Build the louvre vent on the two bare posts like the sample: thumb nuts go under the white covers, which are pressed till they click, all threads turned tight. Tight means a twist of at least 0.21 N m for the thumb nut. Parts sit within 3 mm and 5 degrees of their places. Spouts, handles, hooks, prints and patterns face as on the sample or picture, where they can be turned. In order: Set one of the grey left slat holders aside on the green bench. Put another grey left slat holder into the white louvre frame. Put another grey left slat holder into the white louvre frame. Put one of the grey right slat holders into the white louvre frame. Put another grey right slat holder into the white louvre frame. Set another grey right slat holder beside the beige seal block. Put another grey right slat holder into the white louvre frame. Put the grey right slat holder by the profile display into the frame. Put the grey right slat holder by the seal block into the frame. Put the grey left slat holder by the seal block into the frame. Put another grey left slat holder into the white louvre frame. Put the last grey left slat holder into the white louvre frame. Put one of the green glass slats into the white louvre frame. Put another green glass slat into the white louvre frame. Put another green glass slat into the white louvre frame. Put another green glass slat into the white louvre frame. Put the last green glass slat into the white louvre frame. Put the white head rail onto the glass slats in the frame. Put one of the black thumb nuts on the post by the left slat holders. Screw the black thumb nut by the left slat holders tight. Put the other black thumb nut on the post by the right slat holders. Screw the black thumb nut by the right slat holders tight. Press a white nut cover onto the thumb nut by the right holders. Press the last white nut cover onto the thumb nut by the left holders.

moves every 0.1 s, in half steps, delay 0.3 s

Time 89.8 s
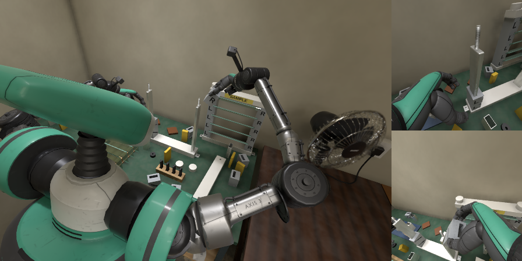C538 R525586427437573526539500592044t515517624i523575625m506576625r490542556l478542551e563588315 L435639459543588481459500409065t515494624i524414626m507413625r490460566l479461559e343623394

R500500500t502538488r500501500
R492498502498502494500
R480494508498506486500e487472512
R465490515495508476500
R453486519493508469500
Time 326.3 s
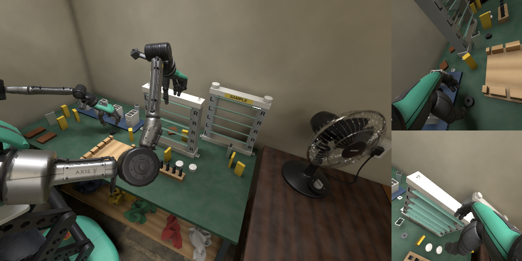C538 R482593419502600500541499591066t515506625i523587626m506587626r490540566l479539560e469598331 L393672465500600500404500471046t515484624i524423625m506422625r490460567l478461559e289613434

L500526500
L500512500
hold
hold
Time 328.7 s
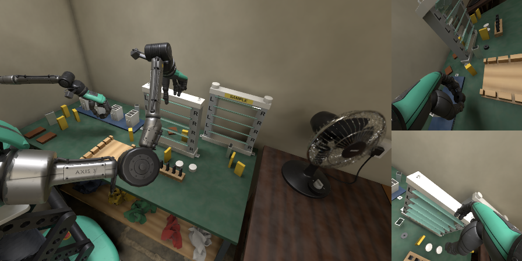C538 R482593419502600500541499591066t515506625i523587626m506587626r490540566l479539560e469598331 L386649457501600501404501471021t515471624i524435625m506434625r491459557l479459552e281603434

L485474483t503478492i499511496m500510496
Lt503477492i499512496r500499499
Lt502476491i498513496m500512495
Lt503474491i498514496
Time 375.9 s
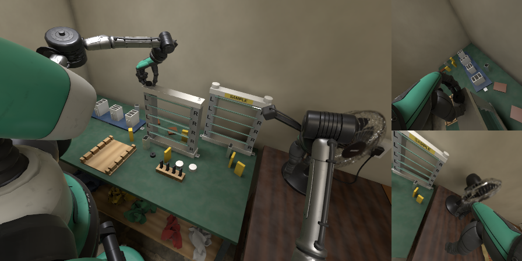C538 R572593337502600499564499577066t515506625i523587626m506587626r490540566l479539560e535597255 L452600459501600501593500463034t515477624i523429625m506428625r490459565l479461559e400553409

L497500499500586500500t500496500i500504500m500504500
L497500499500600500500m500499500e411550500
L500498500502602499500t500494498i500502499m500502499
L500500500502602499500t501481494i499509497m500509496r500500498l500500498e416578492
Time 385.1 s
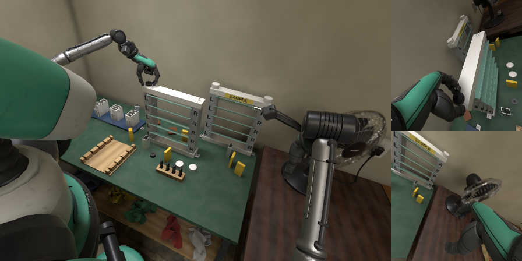C538 R572593337502600499564499577066t515506625i523587626m506587626r490540566l479539560e535597255 L451600459500600501410500457036t514480625i524429625m506429625r490459561l478460557e365578404

L504502499499396503500t504498500
L502502499499396503500t501500500r500500501l501501501e552452521
L501502502498396501500e563440522
L497502503498396501500t499500500
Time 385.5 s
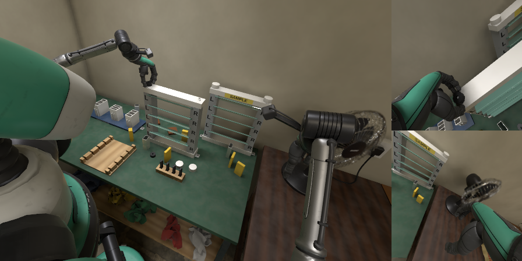C538 R572593337502600499564499577066t515506625i523587626m506587626r490540566l479539560e535597255 L451600459501600501463501407034t515477624i524429625m507429625r490459565l478460559e365578404

L496502501497396503500e585440516
L500502500497398503500
L500502500497400503500
L502502499497410503500t501500500e585462501
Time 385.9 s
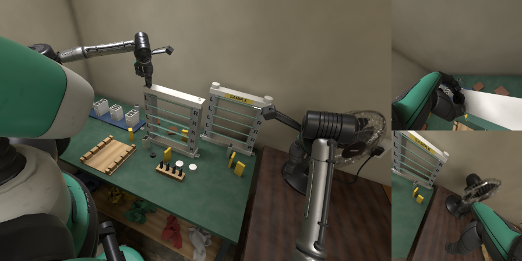C538 R572593337502600499564499577066t515506625i523587626m506587626r490540566l479539560e534597255 L451600459502600501537500407034t514478625i524429625m507429625r490460566l479461560e377567408

L502502499497426503500e573452491
L500502500498454501500t503500500
L498502501
Lt501500500
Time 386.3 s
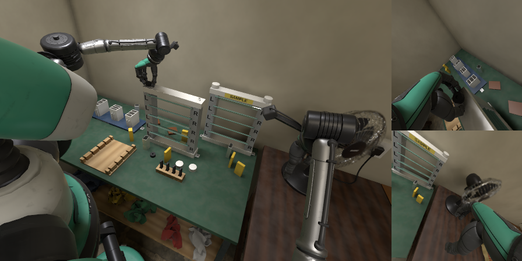C538 R572593337502600499564499577066t515506625i523587626m506587626r490540566l479539560e535598255 L452600459500600501587500451034t513478624i524429625m507428625r490460566l479461560e395558410

hold
L500500500501502502500t501497500i500502500m500503500
L500500500501514502500t500495500i500504500m500505500
L500502500501532502500m500505500e476496498
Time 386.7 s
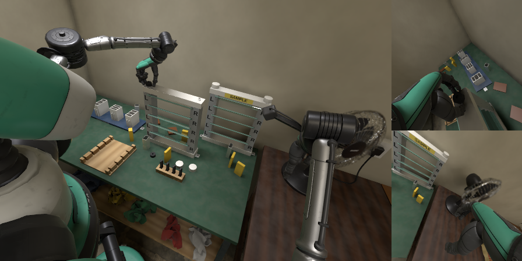C538 R572593337502600499564499577066t515506625i523587626m506587626r490540566l479539560e534597255 L452600459501600501593500463035t515478624i524429625m507428625r490460566l479461560e400554409

L498502501500560500500t500495500i499504500m499500500
L499502498500588500500t500495500i500504500
L499502498500600500500t499496500i500504500m500499499e408552499
L497502499501604502500t499495498i500502499m500506498
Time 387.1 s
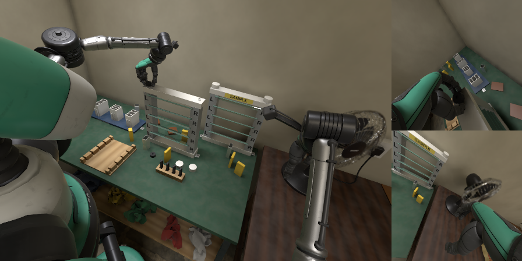C538 R572593337502600499564499577066t515506625i523587626m506587626r490540566l479539560e534597255 L452600459500600501586501449028t516474624i524432625m507430626r490460566l479461560e398554409

L497502499501604502500t500481493i498509497m500514495r500500498l500500498
L499502498502604499500t501467486i497514495m500521492r500500497l501500497
L502502499501604497500t501463483i497517494m501521492
L501500502502600499500i497519493m500514494r500500497l501499497
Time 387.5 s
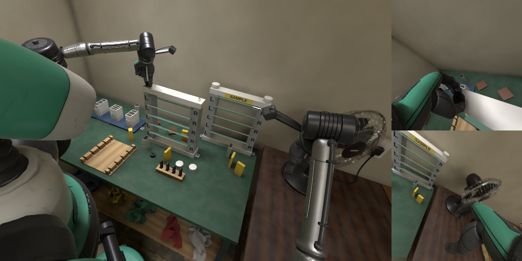C538 R572593337502600499564499577066t515506625i523587626m506587626r490540566l479539560e535598255 L451600459500600500531500405025t518472624i524435625m505429626r490460566l479461560e381562408

L500500500502576499500r500500497
L501498502502550499500t500468486i498517494m500513495l500500498
L501498502500538500500i498518494r500500497l500500498
L501498502500534500500t500472488i499515495m501511496l500500498
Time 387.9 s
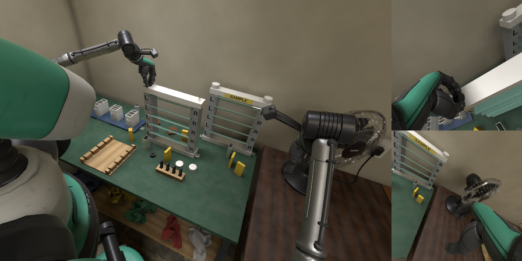C538 R572593337502600499564499577066t515506625i523587626m506587626r490540566l479539560e535597255 L451600459500600501460500408019t519469624i523435625m505435624r490460562l479461556e367576404

L503498501502534499500t499475491i499514496m500510497r500499497l500499498
L502498499501538497500t499478492i499511496m500508497l500499498
L500500500500560500500t500476491i498512496m500509497r500499498l500499498
L500500500500586500500t500478492i498511497m500508497
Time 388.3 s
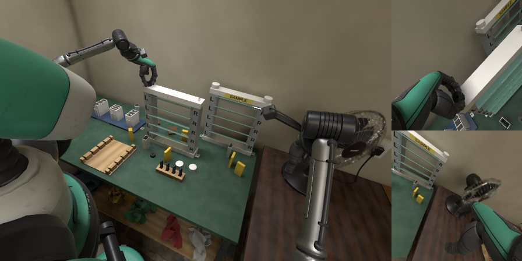C538 R572593337502600499564499577066t515506625i523587626m506587626r490540566l479539560e535597255 L451600459499600501436500423019t519470624i524435625m506435624r490460559l479460554e364579403

L500498500500600500500t500482494i498509497m500507498r499499499l500499499
L500498500502602499500t500478492i498512496m500509497
L500498500502602499500t501475490i498514495m500510496r499499499
L500498500502602499500t501472489i498515495m500512495r500498499
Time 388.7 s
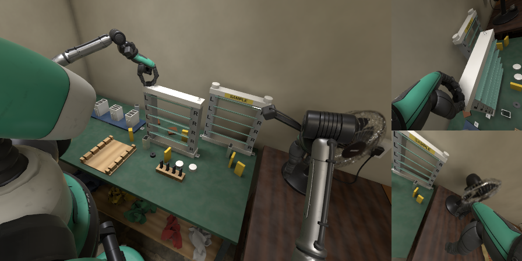C538 R572593337502600499564499577066t515506625i523587626m506587626r490540566l479539560e535597255 L451600459500600500407500463020t518470624i524435625m505435625r490459557l478459551e364579403

L500498500502602499500
L500498500502600499500t501472488r500499500e608456523
L500498500502590499500t501475490i498514495m501510496
L501498497502574499500t501474490m501511496
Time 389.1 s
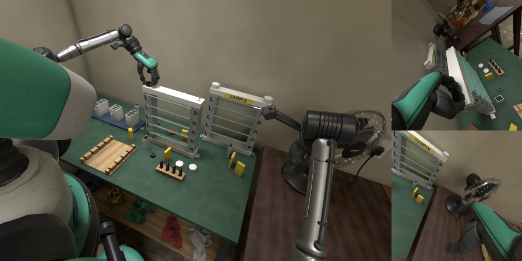C538 R572593337502600499564499577066t515506625i523587626m506587626r490540566l479539560e535597255 L451601459500600500407499537019t518469624i524435625m505435625r490457556l478458551e375570408

L501498497500544500500t501473489i498515495m500512495
L499498498501516502500i498514496m500511496
Lt500474490m500510496
Li497513496
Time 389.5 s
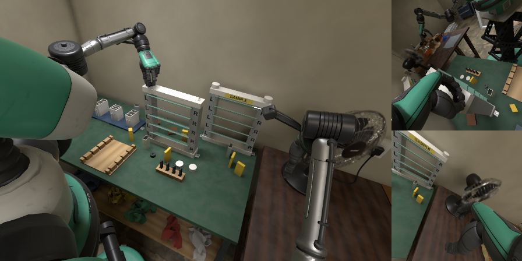C538 R572593337502600499564499577066t515506625i523587626m506587626r490540566l479539560e535597255 L451601459501600500444500583019t519470624i524436625m506435624r490457556l478458551e397563411

Lt500477492i498512496m500509497
L499498496500496500500t500484495i498508498m500506498
L499498498500484500500t500495499i500503500m500502500
L497498499500466500500t501500500i500499500m500499500e449498495
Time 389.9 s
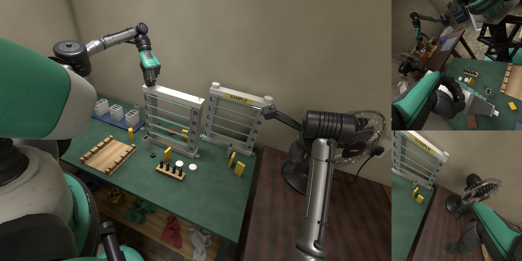C538 R572593337502600499564499577066t515506625i523587626m506587626r490540566l479539560e535597255 L451600459500600500447500585019t519470624i524436625m505435625r490457556l478458551e401563412

L497498499500436500500t501501500i501499500m500498500
L497500499500410500500t501501499i500498499m500498499
L497500499500400500500t501501500i500497500m500498500
L500498500499398498500t500505500i500494500m500495500r500501502l500501501
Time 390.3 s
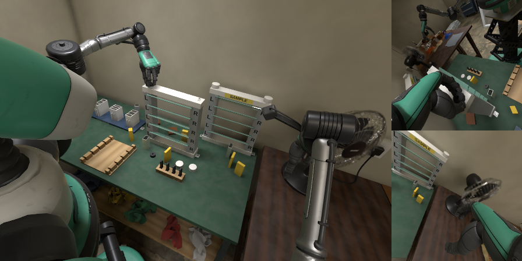C538 R572593337502600499564499577066t515506625i523587626m506587626r490540566l479539560e535598255 L451600459500600500433500574023t519472625i524435625m505434625r490457556l478458551e396563411

L502498499499398498500t498505500i499494500m501495500r500502503l500501504
L502500499499398498500t497504500i499497500m501497500r500502507l500501503
L502500499499398498500t497501500m501500500r500500504l501501505
L502500499499398498500t498500500r500501503
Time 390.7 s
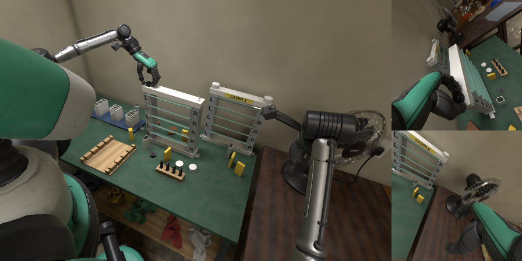C538 R572593337502600499564499577066t515506625i523587626m506587626r490540566l479539560e535598255 L451600459499600500401499511031t519475624i525430625m505430625r490457557l478459552e374570407

L502500499499398498500r500500502l500500503
L503500497498398501500t503497500l500500502
L505500496498396501500t507496500r500500502
L506500498498396501500t505497500r500500502
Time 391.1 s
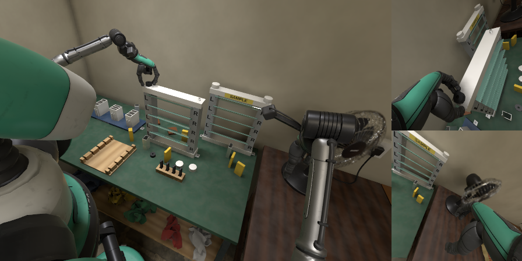C538 R572593337502600499564499577066t515506625i523587626m506587626r490540566l479539560e535598255 L451600459500600501420500440037t511480624i524428625m507428625r490459562l479460557e364579403

Re499500498 L502502499498396501500t501500500l501500501e552448521
L498502501499396503500r500501501
L495502504499396503500r500501501
L499504503497398503500l500501501
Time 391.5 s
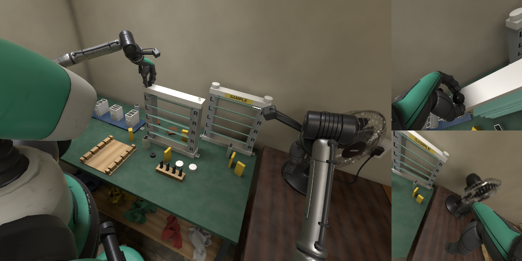C538 R572593337502600499564499577066t515506625i523587626m506587626r490540566l479539560e535598255 L452600459501600501483501402033t515477624i524428625m507429625r490459565l478460559e367576405

L500502500496396501500e591446512
L502502499496398501500
L499502498497410503500e585462501
L499502498497430503500e569458492
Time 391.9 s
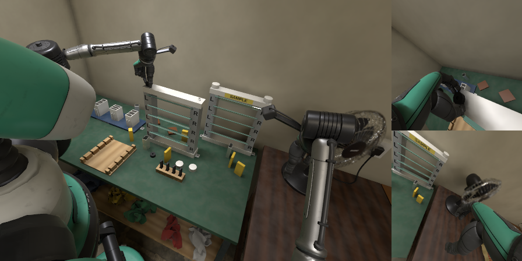C538 R572593337502600499564499577066t515506625i523587626m506587626r490540566l479539560e535597255 L452600459501600501554500416034t515478624i524428625m507429625r490460566l479461560e382564409

L498500501498460501500
L498500501500486500500
hold
hold
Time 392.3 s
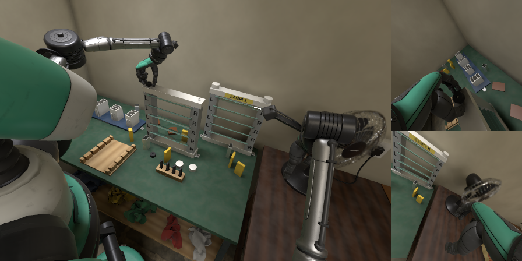C538 R572593337502600499564499577066t515506625i523587626m506587626r490540566l479539560e535597255 L452600459500600501592500461034t515478624i524429625m507429625r490460566l479461560e399555409

L500500500500514500500t500497500i500503500m500503500
L500500500500532500500t500495500i500504500m500504500
L498502501500560500500i500504500m500499500e446506498
L500502500501586502500t499496500i500504500m500499500
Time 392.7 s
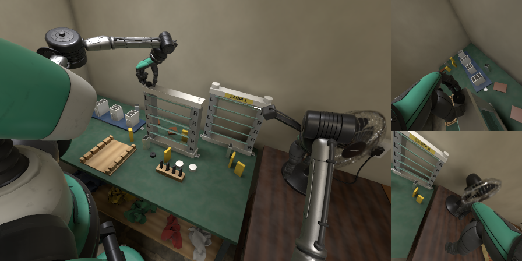C538 R572593337502600499564499577066t515506625i523587626m506587626r490540566l479539560e535598255 L452600459500600501592500462034t515478624i524429625m507429625r490460566l479461560e400554409

L499502498500600500500t499496500i501500500e413548500
L501502497500604500500t499494499i500506499m500504500l500500499
L502502499502604499500t500480494i499516496m499511497r500499498l501499498
L504502499502600499500t502466486i498524494m499517494r500500497l501500497
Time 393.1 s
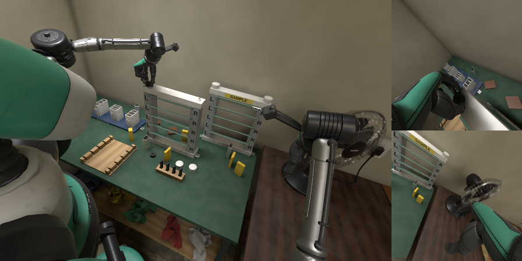C538 R572593337502600499564499577066t515506625i523587626m506587626r490540566l479539560e535597255 L451600459500600500563500423031t517474624i523427626m507429625r490460566l479461560e390556408

L498500501502574499500t502464483i497522493m499515493r500500497l501499497
L496500501502550499500i497522493m500516493r500500497
L498500501502538499500t499469487i497520494m500513495r500500497l501500498
L501500502500534500500t497466484i497523493m500515494r500500497l500500498
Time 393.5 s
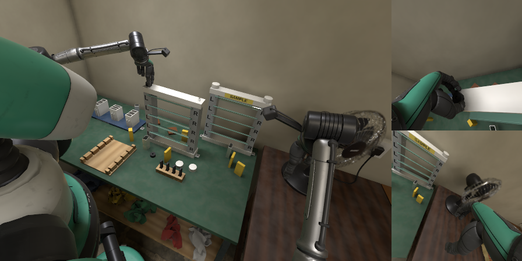C538 R572593337502600499564499577066t515506625i523587626m506587626r490540566l479539560e535597255 L452600459500600500497500400022t519469624i524430626m506434624r490460564l479461558e373569407

L501500502500534500500r500500497l500500498
L500500500499538498500t495466484l500500498
L500500500500562500500t494467485i498523493m500513494r500499497l500499498
L500500500500486500500
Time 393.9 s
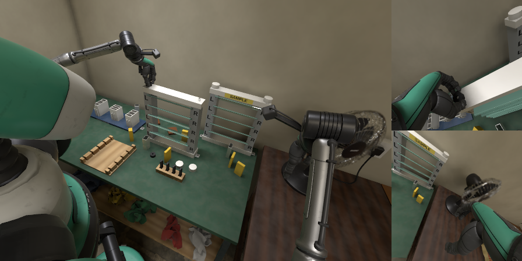C538 R572593337502600499564499577066t515506625i523587626m506587626r490540566l479539560e535597255 L451600459500600501469501405021t522469624i523430626m505436624r490460560l479460555e367575405

L500500500500456500500
Lt495467485r500499499l500499498
hold
hold
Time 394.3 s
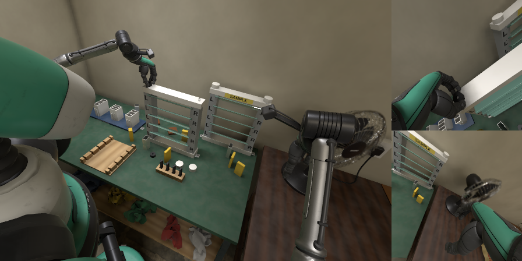C538 R572593337502600499564499576066t515506625i523587626m506587626r490540566l479539560e535597255 L452600459500600502464502407022t519469624i524429627m505435624r490459557l479459553e366577404

L497500503500508500500t497470487i498522493r499499499
L497500503500516500500
L497500503500526500500t496471487i498521493m500513494r499499499
L499500503500534500500
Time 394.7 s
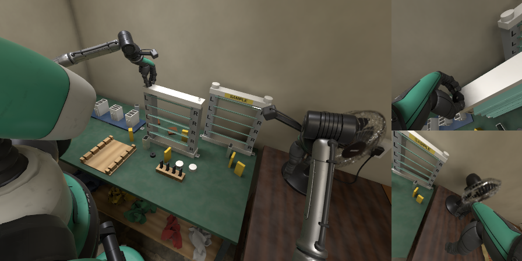C538 R572593337502600499564499577066t515506625i523587626m506587626r490540566l479539560e535597255 L452600459500600502465501406022t518469624i524429627m505435625r490458557l478459551e367576404

L498500501500492500500t494470487m500511495
hold
hold
hold
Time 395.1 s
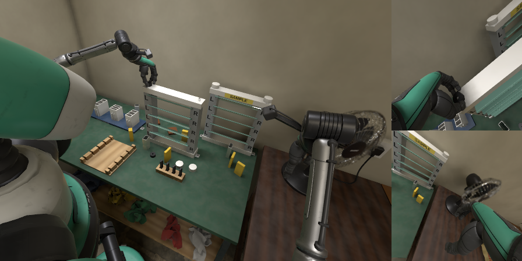C538 R572593337502600499564499577066t515506625i523587626m506587626r490540566l479539560e535597255 L452600459500600501451501413024t519470624i524428627m505436624r489457556l478458551e365578403

hold
Lt498481494i498513497m500508497
Lt499497499i500502499m500501499
Lt500501500i500499500m500499500
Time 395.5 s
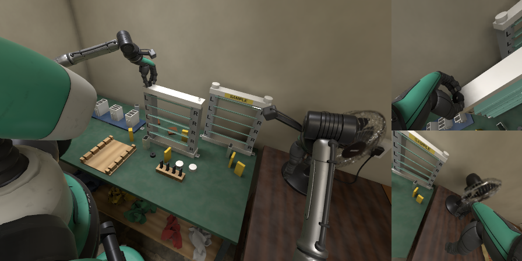C538 R572593337502600499564499577066t515506625i523587626m506587626r490540566l479539560e535597255 L452600459500600501460501408024t516470624i525428626m506435624r489457556l478458551e366577404

Lt500501500i500498500m500499500
Lt499502500i500497500m500498500
Lt499502500i500497500m500498500
Lt498508500i500496500m500494500r500501502l500501502
Lt497509500i499500499m500496500r500501504l500501503
